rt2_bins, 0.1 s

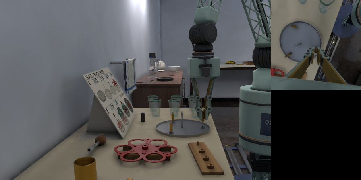R 423 -362 70, 0 0 -100, -19 98 0, 10. Camera 1535 -396 358, -96 -22 -16, -22 97 -4

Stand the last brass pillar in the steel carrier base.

0 128 128 124 128 128 128 255
